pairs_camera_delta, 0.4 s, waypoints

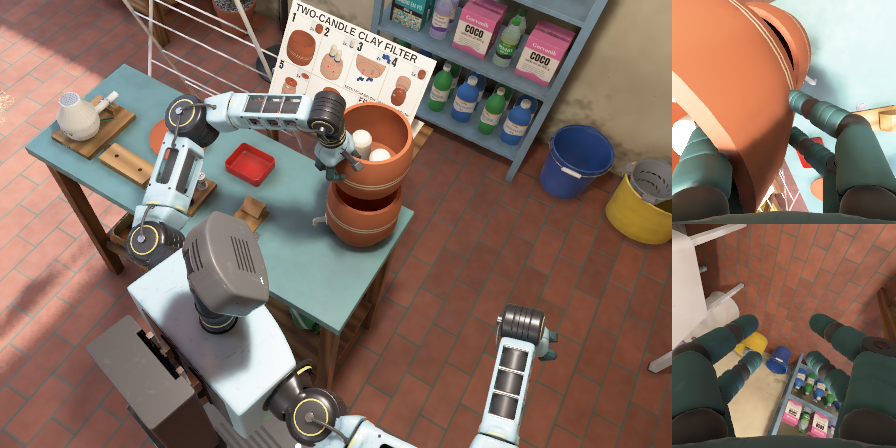R 411 262 1217, 34 37 87, -92 -4 38, 40, tips 18 -28 131, 19 28 131, -19 28 131, -19 -28 131. L 8 -128 1317, 12 40 91, -77 61 -17, 0, tips 19 8 130, 19 -9 130, -19 -8 131, -19 8 131. Base. Camera 2194, 6 -53 -85

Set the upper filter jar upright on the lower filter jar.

R: position x=-1 y=+0 z=-1 rotation rx=+0.2 ry=+0.1 rz=-0.1 grip=+1 index index_x=+0 index_y=+0 index_z=+0 middle middle_x=+0 middle_y=+0 middle_z=+0 ring ring_x=+0 ring_y=+0 ring_z=+0 | L: position x=-10 y=-24 z=+11 rotation rx=+0.6 ry=+11.2 rz=+18.0 grip=-1 thumb thumb_x=+0 thumb_y=-27 thumb_z=-17 index index_x=+0 index_y=+39 index_z=-33 middle middle_x=+0 middle_y=+40 middle_z=-34 ring ring_x=+0 ring_y=-41 ring_z=-34 | base forward=+0 left=+0 turn_left=+0.0
